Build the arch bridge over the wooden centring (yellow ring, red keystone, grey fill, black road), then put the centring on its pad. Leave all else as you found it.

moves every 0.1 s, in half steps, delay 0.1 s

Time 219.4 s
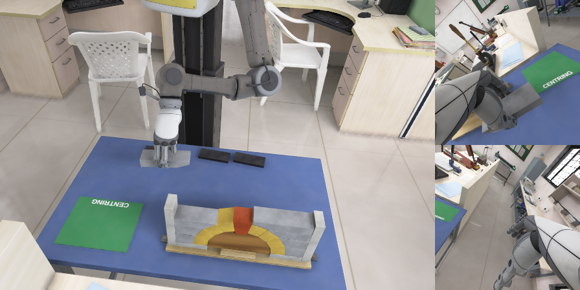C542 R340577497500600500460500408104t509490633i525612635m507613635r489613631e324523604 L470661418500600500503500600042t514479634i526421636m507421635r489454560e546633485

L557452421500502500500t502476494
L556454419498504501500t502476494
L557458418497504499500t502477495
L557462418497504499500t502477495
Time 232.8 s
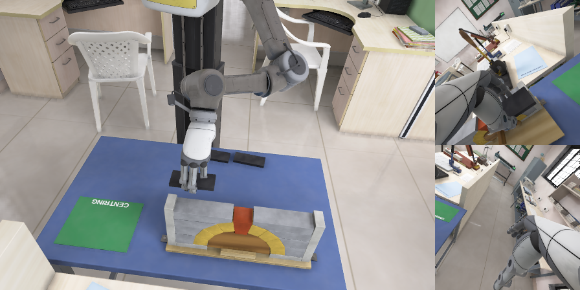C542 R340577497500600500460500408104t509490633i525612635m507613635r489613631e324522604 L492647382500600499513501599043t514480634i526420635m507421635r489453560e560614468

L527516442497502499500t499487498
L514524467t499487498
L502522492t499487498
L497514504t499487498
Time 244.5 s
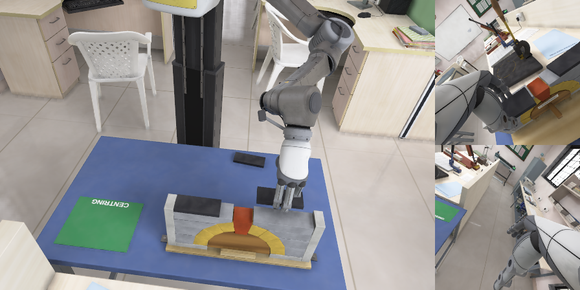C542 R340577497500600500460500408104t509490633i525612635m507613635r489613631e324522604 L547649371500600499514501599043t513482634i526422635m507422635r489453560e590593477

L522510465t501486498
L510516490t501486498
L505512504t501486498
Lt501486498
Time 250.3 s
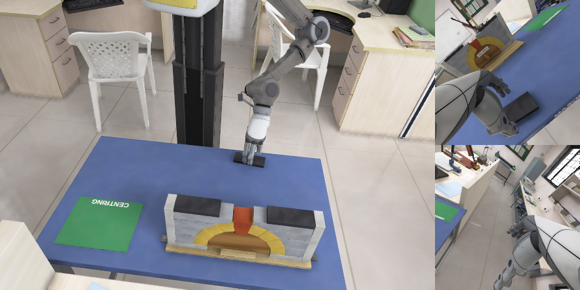C542 R340577497500600500460500408104t509490633i525612635m507613635r489613631e324523604 L538691457500600500524500597069t512492634i526407635m507407636r489456571e597612546

L503506501t500499500i500502500m500502500
L503514501t501496500i500504500m500504500
L504524503
L504528503t501496500
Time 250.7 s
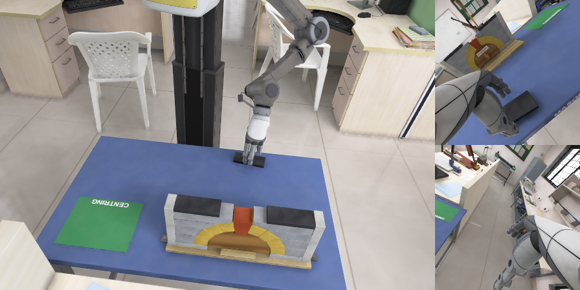C542 R340577497500600500460500408104t509490633i525612635m507613635r489613631e324523604 L539692457500600500524500597066t512491634i526409635m507409636r489456571e597613546

L502526503i500502500m500502499
L501518502t500493500i499504500m500505499r500500498
Lt500501500i499500500m500501500r500500501
Lt500501500i500499500m500499501r500500501
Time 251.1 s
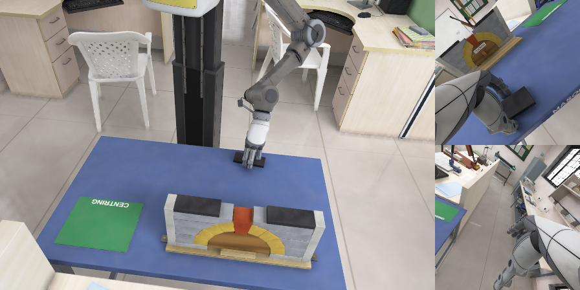C542 R340577497500600500460500408104t509490633i525612635m507613635r489613631e324523604 L539697457500600500524500597058t512486634i526412635m507413635r489456571e594615547

Lt500501500
Lm500497500
Lt500499500i500501500m500501500
Lt501495500i500505500m500505500
Lt501492500i500509500m500509500
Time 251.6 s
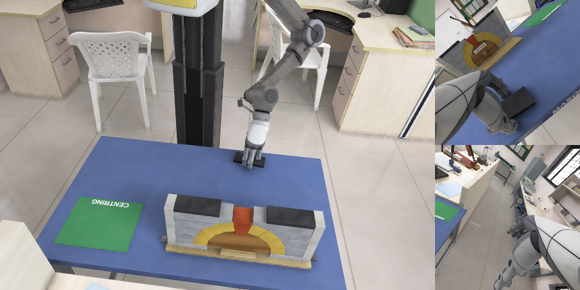C542 R340577497500600500460500408104t509490633i525612635m507613635r489613631e324523604 L539697457500600500524500597057t512486634i525412635m507413635r489456571e594616547

Lt502488500i500512500m500510500
Lm500504500
Lt500501500i500505500m500499500
Lt500498500i500501500m500502500
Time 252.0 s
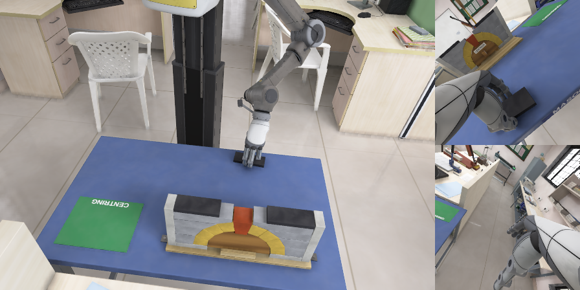C542 R340577497500600500460500408104t509490633i525612635m507613635r489613631e324523604 L539697457500600500524500597045t513482635i526421636m507421635r489456571e594615547

Lt500492499i500503499m500505499r500500498
L502506503t501487498i499505499m500507498r500500497
Lt501485497i499506499r500500497
Lt501485497i499507499m499507498r500500497
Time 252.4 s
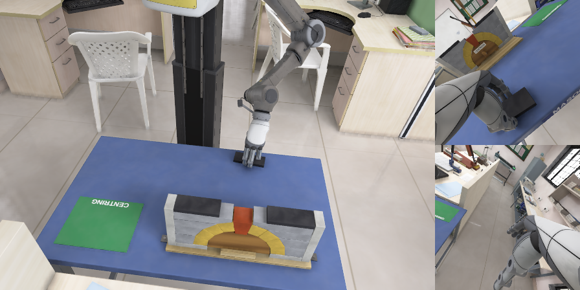C542 R340577497500600500460500408104t509490633i525612635m507613635r489613631e324523604 L539697457500600500524500597044t513482634i526421635m507422635r489456570e594615547

Lt501486498r500500497
Lt501486498r500500497
Lt501486498r500500497
Lt501486498r500499497
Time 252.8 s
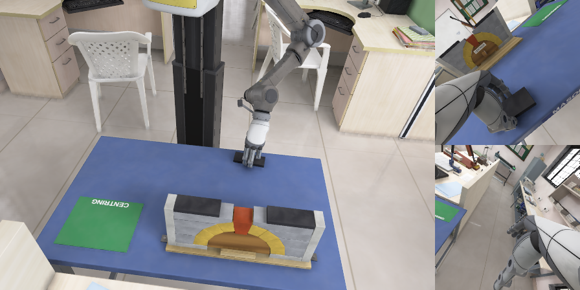C542 R340577497500600500460500408104t509490633i525612635m507613635r489613631e324523604 L539697457500600500524500597043t513481634i525421635m506422635r489456565e594616547

L504504503t501486498r500499497
L504496503t501486498r500499497
L504482503t500486498r500499498
L501454502t500486498
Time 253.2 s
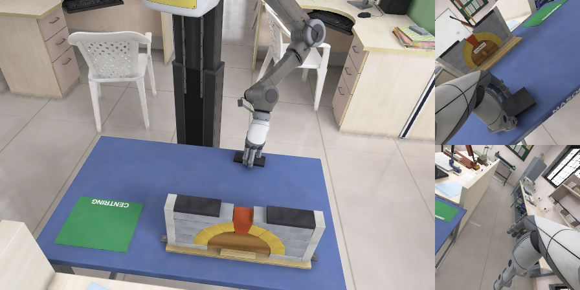C542 R340577497500600500460500408104t509490633i525612635m507613635r489613631e324523604 L539697457500600500524500597043t513481634i525421635m506422635r489455562e594615547

L501432497t500486498r500498499e532462484
L498416480t500486498e536458466
L494410460500498500500t500486498e532464446
L487418436500496500500t500486498e524476423
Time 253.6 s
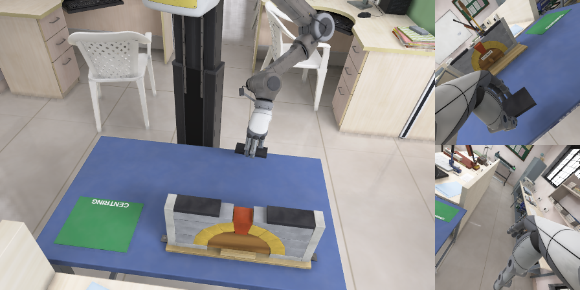C542 R340577497500600500460500408104t509490633i525612635m507613635r489613631e324523604 L539682455500600500524500597043t513481634i525422635m506422635r489453560e600609544

L486432416t500486498
L483442404500498500500t500486498
L484450401498496501500t500486498
L484456401t500486498
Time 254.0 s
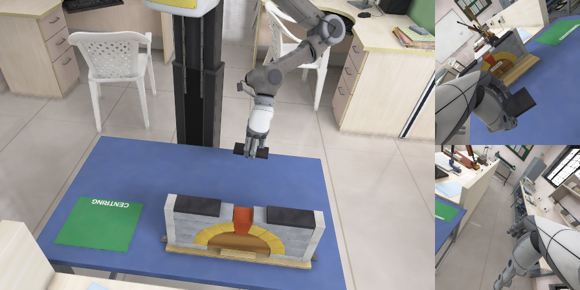C542 R340577497500600500460500408104t509490633i525612635m507613635r489613631e324523604 L535668436500600500521500598043t513481634i525422635m506422635r489453560e603605526

L484458401499496498500t500486498
L483460400499496498500t500486498
L482462398498496501500t500486498e470492409
L482462398t499486498
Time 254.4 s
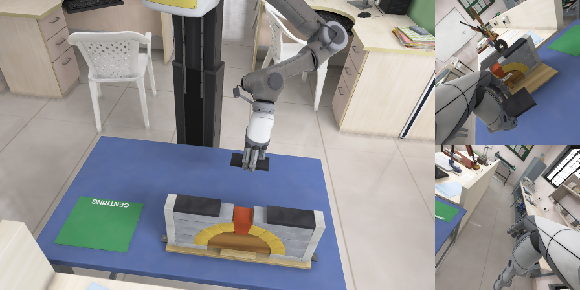C542 R340577497500600500460500408104t509490633i525612635m507613635r489613631e324523604 L531660414500600500518500598043t513481634i525422635m506422635r489453560e598605506

L482462398497496499500t499486498
L482466398t499486498
L482466398498496501500t499486498
L482468398498496501500t499486498
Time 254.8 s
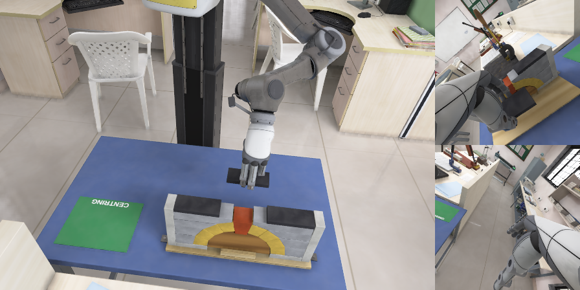C542 R340577497500600500460500408104t509490633i525612635m507613635r489613631e324522604 L528653391500600500516500599043t513481634i525422635m506422635r489453560e590603487

L484472401497496499500t499486498
L487482414497496499500t499486498
L487496432t499486498
L493508463t499486498
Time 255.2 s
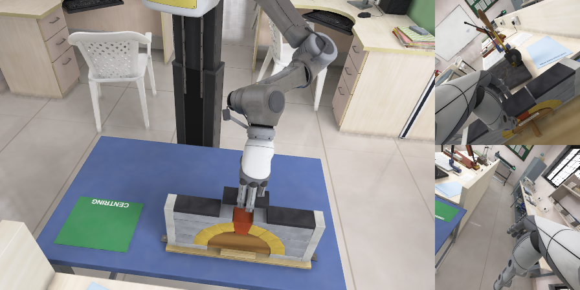C542 R340577497500600500460500408104t509490633i525612635m507613635r489613631e324522604 L524649371500600500513500599043t513481634i525422635m506422635r489453560e579601471

L499516489497498499500t499486498
L504512503t499486498
L502504503t499486498
L499500503498500501500t499486498m500507499
